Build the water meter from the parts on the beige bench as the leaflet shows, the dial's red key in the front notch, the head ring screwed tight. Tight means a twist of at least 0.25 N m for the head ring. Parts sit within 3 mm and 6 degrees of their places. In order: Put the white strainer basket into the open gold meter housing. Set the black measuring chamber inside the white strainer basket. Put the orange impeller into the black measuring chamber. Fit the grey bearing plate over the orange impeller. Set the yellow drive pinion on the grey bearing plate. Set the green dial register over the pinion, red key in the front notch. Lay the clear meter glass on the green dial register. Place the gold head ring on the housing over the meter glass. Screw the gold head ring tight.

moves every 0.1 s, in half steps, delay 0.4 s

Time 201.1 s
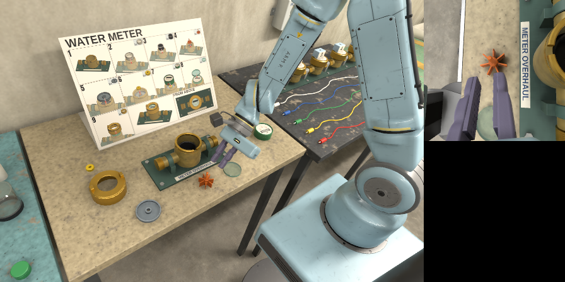C544 R518629364451571449428500569015e567515380

R480504478
R464510464
R469520468
R483526483
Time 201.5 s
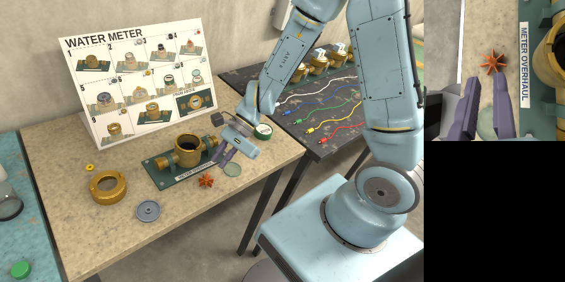C544 R518629363451571449428500569015e567515380

R493518495
R499508497
hold
R500502500
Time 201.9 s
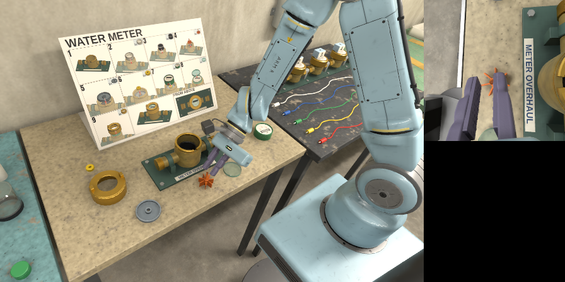C544 R513632357451571449428500569015e561518379

hold
R500500500500500500484
hold
hold
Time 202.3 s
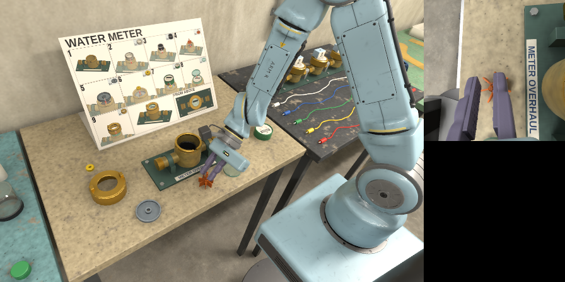C544 R512634357451571449428500569015e560519380

hold
hold
hold
hold
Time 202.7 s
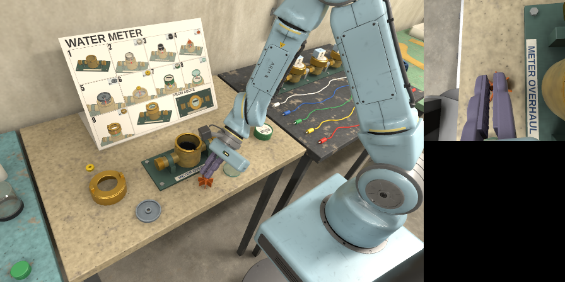C544 R512634357451571449428500569005e560519380

hold
R499472502
R497442501
R496424505500504500500
R492422510500510500500
